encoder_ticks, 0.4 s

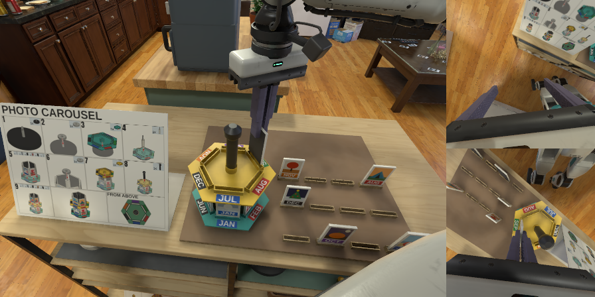R joints 119 54 -107 105 -72 92 51, 439 -266 1053, 0 0 -100, 4 100 0, 5. L joints -15 132 29 96 131 -93 23, 403 362 1175, 0 0 -100, 0 -100 0, 128. Torso joints 377. Base. Head -26 44. Camera 144 -36 1350, 65 -32 -69, -44 -90 0
3404,2657,829,3239,1228,3096,2633,5,1878,3547,2377,3135,3536,985,2312,128,377,0,0,2048,1752,2548

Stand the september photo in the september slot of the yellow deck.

3385,2661,823,3250,1211,3077,2636,0,1878,3547,2377,3135,3536,985,2312,128,377,0,0,2048,1752,2548
